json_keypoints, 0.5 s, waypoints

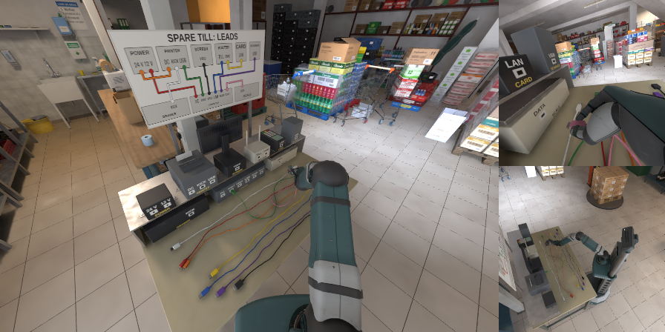R 800 -137 79, 70 39 -59, 51 -86 4, 0, tips 15 34 124, 16 60 125, 6 38 71. Base. Head -3 39. Camera 25 168 770, 77 -4 -63, -5 -100 0
{"arm": {"points": [715.4, -183.5, 150.1, 794.8, -128.0, 78.6, 805.0, -145.2, 79.3], "thumb": [15.3, 34.4, 124.0], "index": [16.2, 59.8, 125.2], "middle": [6.0, 38.1, 70.6]}, "base": [0.0, 0.0, 0.000], "head": [-0.053, 0.687]}

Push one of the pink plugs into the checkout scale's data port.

{"arm": {"points": [788.5, -190.9, 124.6, 868.8, -133.6, 55.6, 879.0, -150.8, 56.1], "thumb": [18.2, 60.0, 113.7], "index": [20.5, 33.9, 113.4], "middle": [5.9, 38.2, 70.9]}}
